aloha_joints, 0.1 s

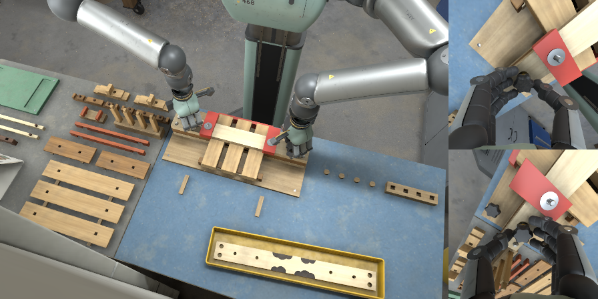R joints 95 43 -114 131 -71 -10 134, 370 -187 88, 0 0 -100, 75 66 0, 34, tips 0 -26 145, 23 18 145, 0 26 147, -23 18 145. L joints 105 34 -126 131 -61 -8 -134, 370 163 88, 1 0 -100, -71 -71 -1, 33, tips 0 25 145, 23 -17 146, 0 -26 147, -23 -16 145. Torso joints 835. Base. Camera 898 125 1064, -42 -15 -90, -29 96 -3
[1.831, 0.587, -2.195, 2.282, -1.070, -0.140, -2.334, 0.26, 0.000, 0.025, 0.145, 0.023, -0.017, 0.146, 0.000, -0.026, 0.147, -0.023, -0.016, 0.145, 1.666, 0.755, -1.995, 2.284, -1.247, -0.176, 2.335, 0.27, 0.000, -0.026, 0.145, 0.023, 0.018, 0.145, 0.000, 0.026, 0.147, -0.023, 0.018, 0.145, 0.835, 0.000, 0.000, 0.000]

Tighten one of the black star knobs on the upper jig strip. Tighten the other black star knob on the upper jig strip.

[1.811, 0.597, -2.172, 2.276, -1.091, -0.142, -1.834, 0.33, 0.000, 0.030, 0.145, 0.023, -0.026, 0.147, 0.000, -0.029, 0.147, -0.023, -0.026, 0.146, 1.679, 0.746, -2.010, 2.282, -1.237, -0.170, 1.832, 0.32, 0.000, -0.029, 0.145, 0.023, 0.022, 0.145, 0.000, 0.029, 0.147, -0.023, 0.021, 0.145, 0.835, 0.000, 0.000, 0.000]
